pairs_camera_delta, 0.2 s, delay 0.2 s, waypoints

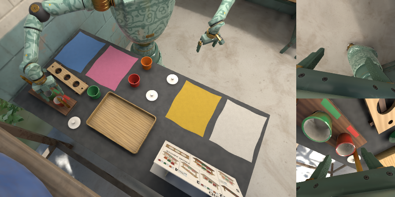R -559 -15 1026, 20 66 72, 88 -45 17, 80. L 393 -347 1168, 2 39 92, -93 34 -12, 110. Base. Camera 1035, -2 -39 -92

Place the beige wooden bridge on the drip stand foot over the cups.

R: position x=+0 y=-24 z=-5 rotation rx=+0.3 ry=-0.5 rz=-0.6 grip=+9 | L: position x=+1 y=+0 z=+1 | base forward=+0 left=+0 turn_left=+0.0
